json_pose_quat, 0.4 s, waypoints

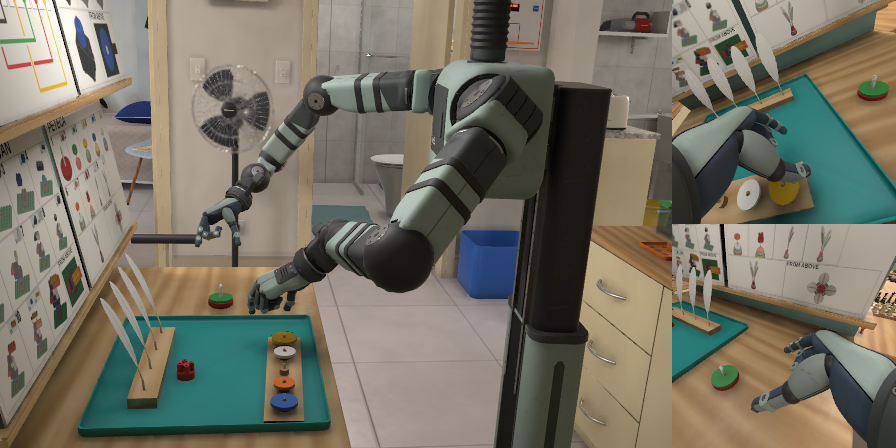R 568 -221 903, -15 69 -71, 98 21 -1, 52, tips 13 -5 105, 13 84 105, 5 37 62, -8 34 55. L 425 71 872, 15 -42 -90, -94 -34 -1, 35, tips 13 -7 105, 13 -72 106, 5 -37 62, -8 -34 55. Base. Camera 325 1257 1364, -1 -96 -27, -100 0 4
{"right": {"position": [0.568, -0.221, 0.903], "rotation": [0.299, -0.583, -0.718, -0.236], "gripper": 0.052, "thumb": [0.013, -0.005, 0.105], "index": [0.013, 0.084, 0.105], "middle": [0.005, 0.037, 0.062], "ring": [-0.008, 0.034, 0.055]}, "left": {"position": [0.425, 0.071, 0.872], "rotation": [0.129, 0.796, -0.560, 0.188], "gripper": 0.035, "thumb": [0.013, -0.007, 0.105], "index": [0.013, -0.072, 0.106], "middle": [0.005, -0.037, 0.062], "ring": [-0.008, -0.034, 0.055]}, "base": [0.000, 0.000, 0.000]}

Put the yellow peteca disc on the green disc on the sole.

{"right": {"middle": [0.006, 0.037, 0.062]}, "left": {"position": [0.386, 0.125, 0.873], "rotation": [0.125, 0.813, -0.535, 0.191], "gripper": 0.037, "thumb": [0.013, -0.006, 0.105], "index": [0.013, -0.074, 0.106], "middle": [0.006, -0.037, 0.062]}}
